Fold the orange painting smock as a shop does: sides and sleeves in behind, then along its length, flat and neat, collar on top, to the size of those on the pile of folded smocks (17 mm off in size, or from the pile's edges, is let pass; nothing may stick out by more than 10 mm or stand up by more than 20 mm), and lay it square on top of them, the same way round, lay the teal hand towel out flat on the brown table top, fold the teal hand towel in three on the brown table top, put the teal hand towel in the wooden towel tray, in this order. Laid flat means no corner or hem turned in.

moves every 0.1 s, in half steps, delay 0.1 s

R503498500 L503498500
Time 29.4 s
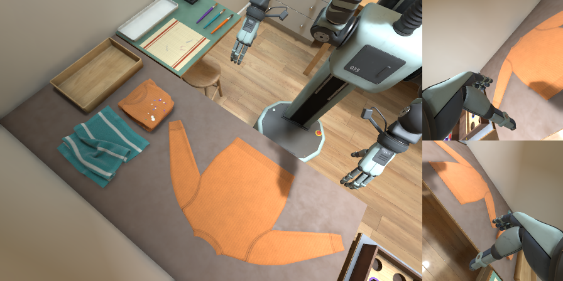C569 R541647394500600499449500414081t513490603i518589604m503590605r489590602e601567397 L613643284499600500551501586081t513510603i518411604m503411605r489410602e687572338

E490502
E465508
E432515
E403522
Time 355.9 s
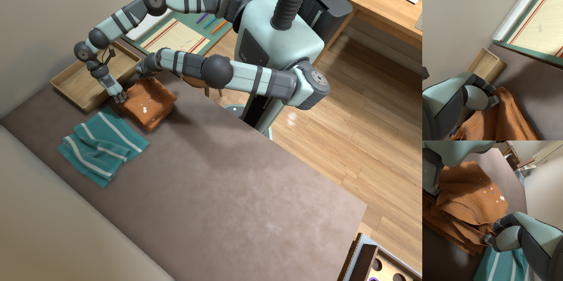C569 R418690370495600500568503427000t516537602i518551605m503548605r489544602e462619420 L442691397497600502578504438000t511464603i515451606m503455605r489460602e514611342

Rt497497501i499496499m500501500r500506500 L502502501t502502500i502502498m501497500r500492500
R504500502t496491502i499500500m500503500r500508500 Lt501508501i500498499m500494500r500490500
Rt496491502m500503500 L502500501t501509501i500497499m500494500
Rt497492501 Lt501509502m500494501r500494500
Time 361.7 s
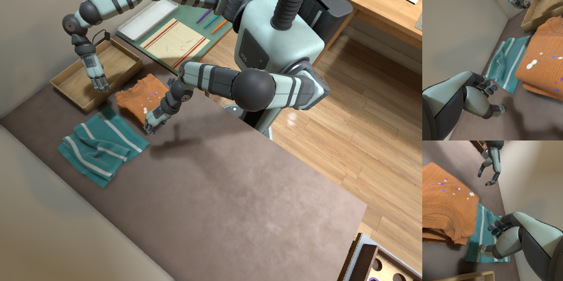C569 R409673373502600490534490406033t512517605i518562606m503562605r489563602e462614431 L461678331494600497586507550034t513484604i517437606m503437605r489437602e531591314

R500494500499512497500 L495512474499478502500
R501496498500508500500 L497508481499484502500
R503496499500506500500 L499504487500490500500
L500502494
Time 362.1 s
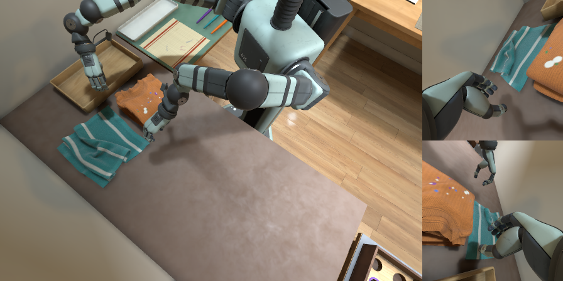C569 R408672373502599490526489404033t512517605i518562606m503562605r489563602e462613433 L459680326494600496578508562034t513484604i517437606m503437605r489437602e528593316

hold
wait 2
R503500499
Lt500501500i500499500m500499500r501499500
R504498500 L501496503500504500500
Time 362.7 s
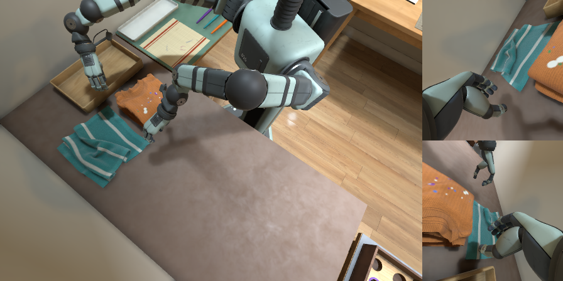C569 R408672373503599489525489404033t512517605i518562606m503562605r489563602e462613434 L459681325494600496577507563034t513484604i517437606m503437605r489437602e527594316

L497494507500510500500t500502500m500499500
L494492515501518498500t500503500i500498500m500498500r500498500
L492490520501526498500t500501500i500499500m500499500r500499500
L489490521501530498500t500504500i500496500m500496500r500496500
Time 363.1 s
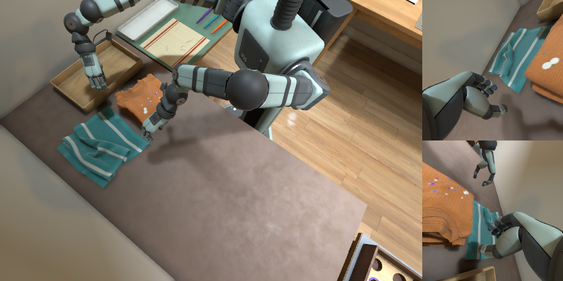C569 R408672373503599489525489404033t512517605i518562606m503562605r489563602e462613434 L458680327495600496582507557037t513485604i517436606m503436605r490436602e528593316

L487490523501532498500t500501500i500499500m500499500r500499500
L486492524503532499500t500504500i500496500m500496500r500496500
L488492525503532499500t500501500i500499500m500499500r500499500
L488494525501534498500t500504500i500496500m500496500r500496500
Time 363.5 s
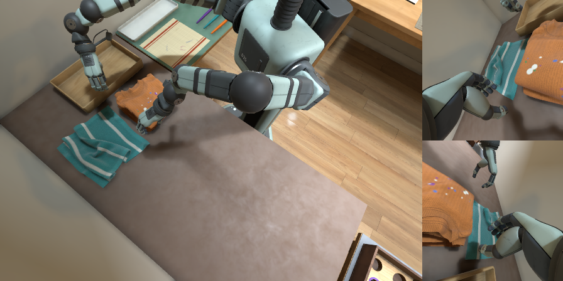C569 R408672373503599489525489404033t512517605i518562606m503562605r489563602e462613434 L455678332495600498593505536042t512488604i518434606m503433605r490433602e530592314

L488494525501534498500t500501500i500499500m500499500r500499500
L487496527503532499500t500504500i500496500m500496500r500496500
L487498527502532501500t500501500i500499500m500499500r500499500
L488498525500532500500t500505500i500496500m500496500r500496500
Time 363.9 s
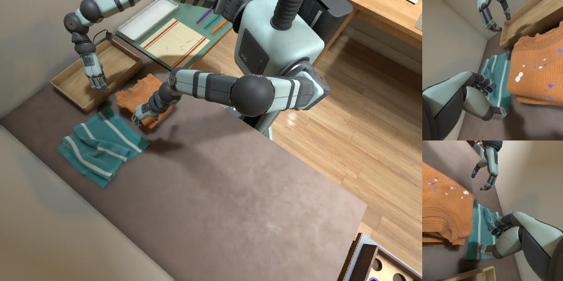C569 R408672373503599489525489404033t512517605i518562606m503562605r489563602e462613434 L451677339496600499600504509049t512491605i518430606m503430605r490429602e530593312

L487500527501532498500t500502500i500499500m500499500r500499500
L486500529501534498500t500505500i500496500m500496500r500496500
L489500528500534500500t500502500i500498500m500498500r500498500
L489500526500532500500t500505500i500495500m500495500r500495500
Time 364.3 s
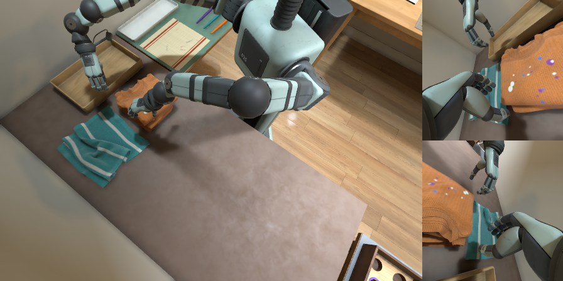C569 R408672373503599489525489404033t512517605i518562606m503562605r489563602e462613434 L448677345497600500599503486054t512494605i518428606m503428605r490427602e529595312

L487502527500532500500t500502500i500498500m500498500r500498500
L486504529500532500500t500505500i500495500m500495500r500495500
L487504527501532498500t500502500i500498500m500498500r500498500
L487506527501532498500t500505500i500495500m500495500r500495500
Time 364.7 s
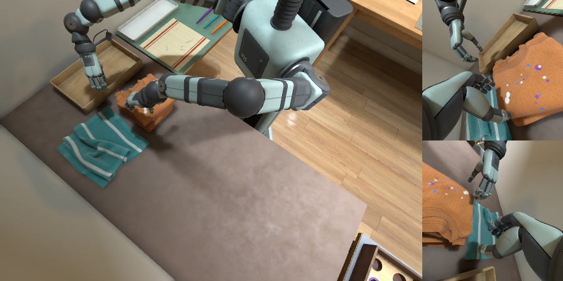C569 R408672373503599489525489404033t512517605i518562606m503562605r489563602e462613434 L444678352498600500591502459064t512499605i518422606m503423606r490422602e525599315

L489508528502532501500t500502500i500498500m500498500r500497500
L489514526502530501500t500505500i500495500m500495500r500495500
L491522522500526500500t501504500i500496500m500495500r500496500
L495534513500516500500
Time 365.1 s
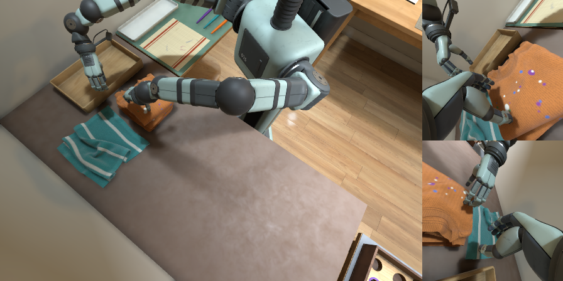C569 R408672373503599489525489404033t512517605i518562606m503562605r489563602e462613434 L441681358499600501579502439073t512504605i518417606m503418606r490417602e521604319

L500540504500506500500
L503532499
L503520499
Lt499500500
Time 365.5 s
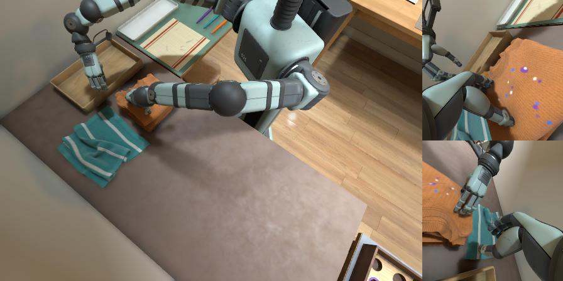C569 R408672373503599489525489404033t512517605i518562606m503562605r489563602e462612434 L440689359499600501576501435078t513506605i518415606m503415606r490416602e519609320

Lt499499500i500498499
Lt500493501i500501500m500501500r500503500
Lt500488502i500504501m500503500
Lt500486502i500504501m500504500r500503500
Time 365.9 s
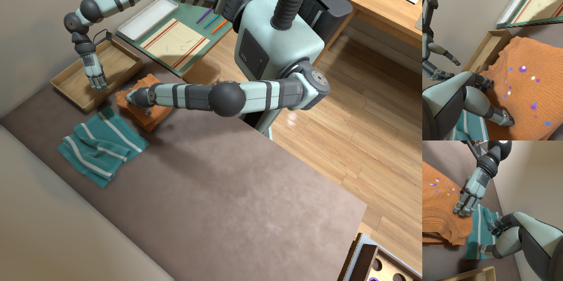C569 R408672373503599489525489404033t512517605i518562606m503562605r489563602e462613434 L440689359499600501576501435076t513505605i518417606m503415606r490416602e519609320

Lt500490501r500502500
L503504499t500496500i500498499m500501500r500502500
L503506499t500501500i500496499
L504510502t500502500r500502500
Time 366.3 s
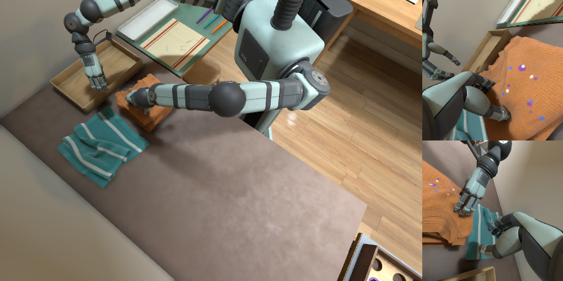C569 R408672373503599489525489404033t512517605i518562606m503562605r489563602e462613434 L440689359499600501576501435064t513497606i518422607m503418605r490419602e519609320

L504512502t500502500i500495499
L503512499m500499500
L505510498t501501500i500496499
Lt501501499
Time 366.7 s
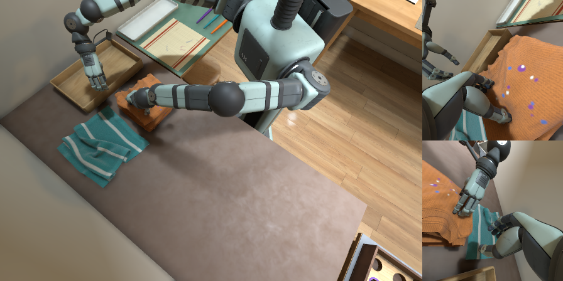C569 R408672373503599489525489404033t512517605i518562606m503562605r489563602e462613434 L440690359499600501576501435070t512501605i518417606m503418605r490421602e519610320

hold
Lt501502500
Lt501501500
hold
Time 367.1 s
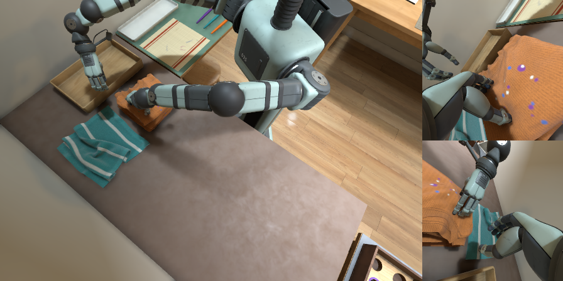C569 R408672373503599489525489404033t512517605i518562606m503562605r489563602e462613434 L440690359499600500576501435072t512502605i518416606m503417605r490421602e519610320

hold
L505508498
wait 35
L506508496502498501500
L507506494502496501500
L507506492500496500500
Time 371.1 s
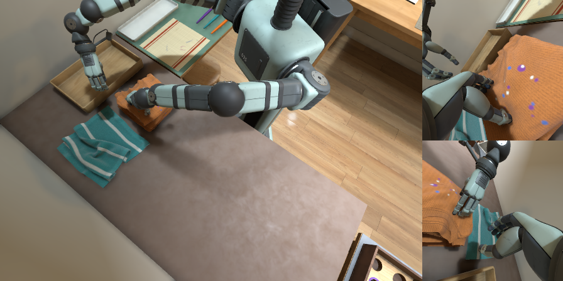C569 R408672373503599489525489404033t512517605i518562606m503562605r489563602e462613434 L440690359499600501576501436072t512502605i518416606m503417605r490421602e519610320

L507508492500496500500e500514489
L507506492502496501500e501512487
L507506492502496501500
L507506492500494500500
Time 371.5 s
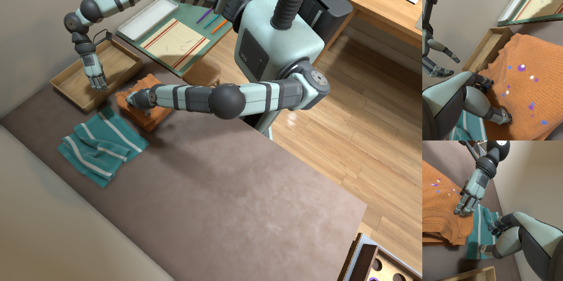C569 R408672373503599489525489404033t512517605i518562606m503562605r489563602e462613434 L440690358499600501578502438071t512500605i518415606m503417605r490421602e519610318

L507506492
L507506492500496500500
L507504492500496500500
hold
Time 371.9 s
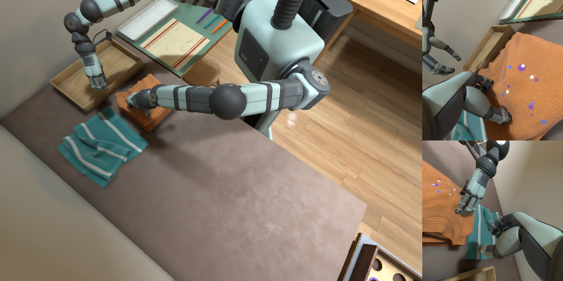C569 R408672373503599489525489404033t512517605i518562606m503562605r489563602e462612434 L441690357499600500580501440070t512499605i518415606m503417605r490421602e520609318

L507506494502498501500
L506506496
hold
hold
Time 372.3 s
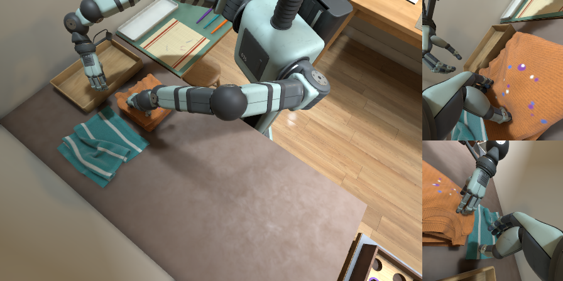C569 R408672373503599489525489404033t512517605i518562606m503562605r489563602e462612434 L441690357499600501581502441070t512499605i518415606m503417605r490421602e520609317

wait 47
L504504500500500500500
L506504502500502500500
L506504502500506500500
L505504504500506500500
L504504506500506500500
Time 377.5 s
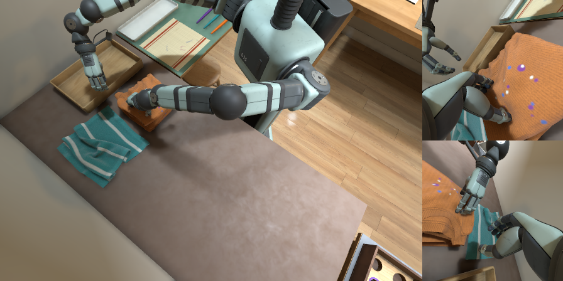C569 R408672373503599489525489404033t512517605i518562606m503562605r489563602e462612434 L441690357499600500579501439071t512500605i518415606m503417605r490421602e520609318

L504504506502506501500
L503504508502506501500
L503504508500506500500
L505504509500506500500
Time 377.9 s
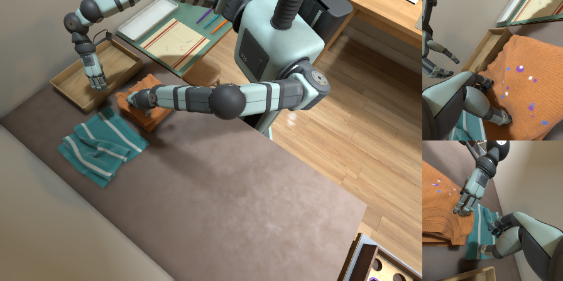C569 R408672373503599489525489404033t512517605i518562606m503562605r489563602e462612434 L441690358499600501577502436073t511502605i518415606m503417605r490421602e519610318

L503502508502506501500
L503502508502506501500
L504504506502506501500
hold
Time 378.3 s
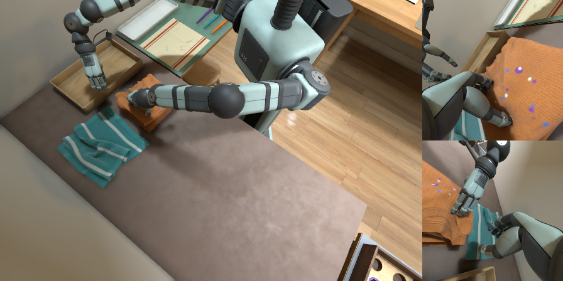C569 R408672373503599489525489404033t512517605i518562606m503562605r489563602e462612434 L441690360499600501574501432076t510505604i518415606m503417605r490421602e519610319

hold
hold
L503496503
L503490503
L504482502t502498501r500499500
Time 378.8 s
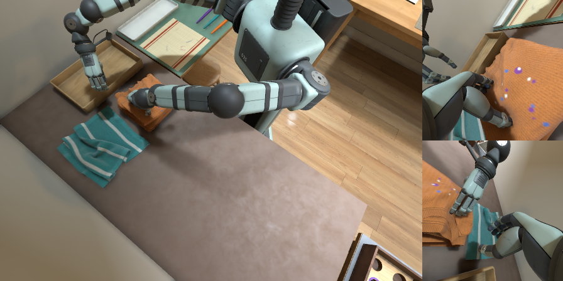C569 R408672373503599489525489404033t512517605i518562606m503562605r489563602e462612434 L441690360499600501573501431076t510505604i518415606m503417605r490421602e519610320

L505474498t502497501i500499500m500501500
L507470492505498504500t501497500i500502500m500503500
L510472485508496507500t501496500i500504500m500505500r500501500
L513476477509496510500i500507500r500503500
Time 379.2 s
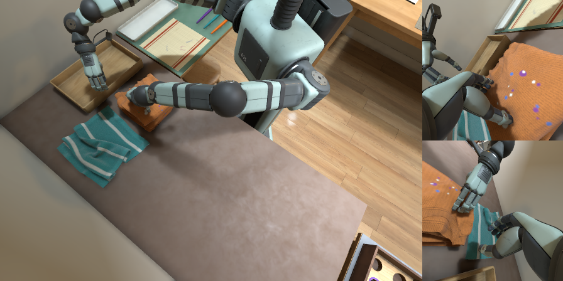C569 R408672373503599489525489404033t512517605i518562606m503562605r489563602e462612434 L441686360498600502573503432073t512502605i518416606m503418605r490420602e520607318

L514484471509494510500t500496500i500505499m500505500r500505500
L515488467509494510500t500496500m500505500r500505500
L517492468509496510500i500504499m500505500r500505500
L519496469509498510500t500497500i500501499m500505500r500505500
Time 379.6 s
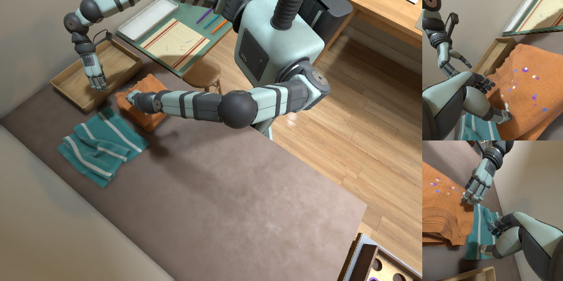C569 R408672373503599489525489404033t512517605i518562606m503562605r489563602e462612434 L444682353489599509575514436060t512497605i517425606m503425605r490425602e527605307

L519500469509500510500t500496500i500503500m500505500r500505500
L518506471509500510500i500504500m500505500r500505500
L519508475507500509500t500496500m500505500r500504500
L514508482506500507500t500497500i500504500e515522474
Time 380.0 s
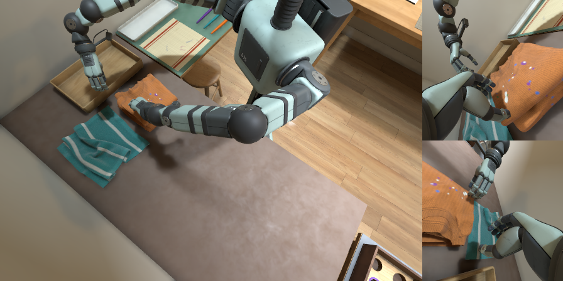C569 R408672373503599489525489404033t512517605i518562606m503562605r489563602e462612434 L447682347483597515574523437052t513494605i517428606m503430605r490431602e531607300

L511504489505500504500t500496500i500504500
Lt500496500
L503500499t500499500i500501500
Lt501491499i500505499m500503499
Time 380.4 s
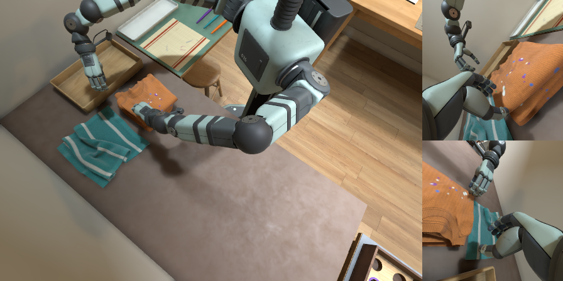C569 R408672373503599489525489404033t512517605i518562606m503562605r489563602e462613434 L448683345479596518573528438044t513490605i517433606m503433605r490433602e534609296

Lt500500499i500501500m501500500
Lt500499500m500499500
R506500502498498499500 Lt500503500i500498500
R509502506494496498500
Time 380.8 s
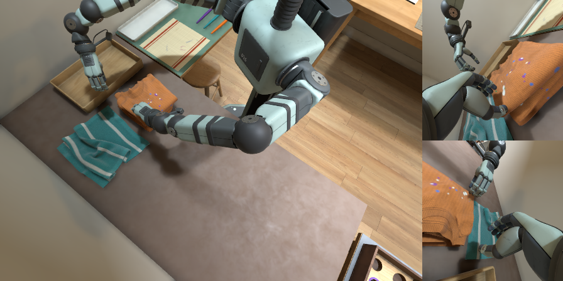C569 R408672373503599489525489404033t512517605i518562606m503562605r489563602e462613434 L448684345479596518574527438040t513487604i517435605m504434605r490433602e533610296

R511508509491496496500t500499500i500501500m500501500r500501500
R517512511486494497500
R519514512483490495500t500498500i500501500m500502500r500501500
R519516512483490493500t500499500m500501500
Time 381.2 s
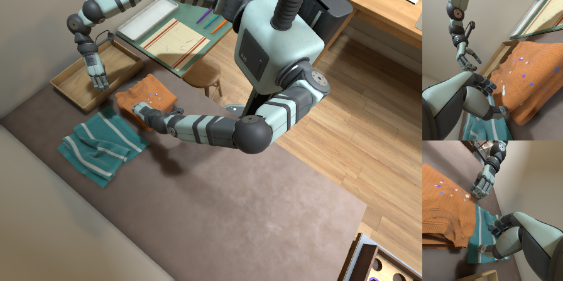C569 R410674375505598483528482406035t512516605i518563606m503563605r489563602e461615438 L448684344479596518574527438042t513488604i517434605m503433605r490433602e533610296

R519522512483492493500t500498500i500502500m500502500r500502500
R520528510483492493500i500501500m500501500r500501500
R517532507489494495500t501498500i500502500m500501500r500502500
R512534503494496498500m500501500
